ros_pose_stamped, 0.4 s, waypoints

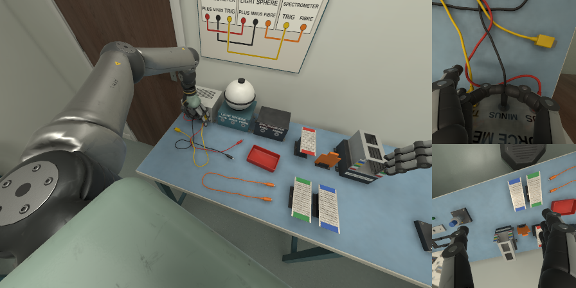R 495 -260 1170, 0 0 -100, 0 100 0, 126, tips 0 -75 145, 23 74 147, 0 74 147, -23 74 147. L 591 490 895, -6 -8 -99, -19 98 -7, 0, tips 0 11 129, 23 -78 145, 0 -7 131, -23 -78 145. Base. Head 33 51. Camera 118 42 1476, 52 34 -78, 55 -84 0
right_pose: {position: {x: 0.4951, y: -0.2597, z: 1.1702}, orientation: {x: 0.000, y: -1.000, z: 0.000, w: 0.001}}
right_gripper: {position: 0.1261}
right_thumb: {thumb_x: 0.0000, thumb_y: -0.0753, thumb_z: 0.1451}
right_index: {index_x: 0.0230, index_y: 0.0736, index_z: 0.1467}
right_middle: {middle_x: 0.0000, middle_y: 0.0736, middle_z: 0.1467}
right_ring: {ring_x: -0.0230, ring_y: 0.0736, ring_z: 0.1467}
left_pose: {position: {x: 0.5912, y: 0.4904, z: 0.8950}, orientation: {x: 0.093, y: -0.994, z: 0.036, w: 0.035}}
left_gripper: {position: 0.0000}
left_thumb: {thumb_x: 0.0000, thumb_y: 0.0106, thumb_z: 0.1289}
left_index: {index_x: 0.0230, index_y: -0.0779, index_z: 0.1448}
left_middle: {middle_x: 0.0000, middle_y: -0.0067, middle_z: 0.1309}
left_ring: {ring_x: -0.0230, ring_y: -0.0781, ring_z: 0.1445}
base: {forward: 0.0000, left: 0.0000, turn_left: 0.000}
head: {pan: 0.577, tilt: 0.893}

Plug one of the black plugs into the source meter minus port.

right_pose: {position: {x: 0.4956, y: -0.2605, z: 1.1699}, orientation: {x: 0.000, y: -1.000, z: 0.000, w: 0.000}}
left_pose: {position: {x: 0.6036, y: 0.4918, z: 0.8964}, orientation: {x: 0.092, y: -0.995, z: 0.031, w: 0.010}}
left_thumb: {thumb_x: 0.0000, thumb_y: 0.0028, thumb_z: 0.1238}
left_index: {index_x: 0.0230, index_y: -0.0777, index_z: 0.1446}
left_middle: {middle_x: 0.0000, middle_y: 0.0053, middle_z: 0.1227}
left_ring: {ring_x: -0.0230, ring_y: -0.0778, ring_z: 0.1447}
head: {pan: 0.574, tilt: 0.893}
